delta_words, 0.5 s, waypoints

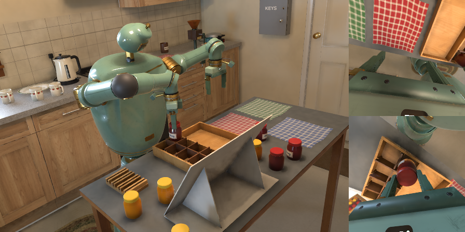R -52 582 1233, 1 100 0, 2 0 100, 51. L 170 501 1436, 0 100 0, -72 0 -69, 110. Base. Camera 716, -4 40 91, 100 9 0

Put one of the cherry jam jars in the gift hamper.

R right 1 down 12 tipaway 0 close 10 L right 0 tipaway 0 B500500500
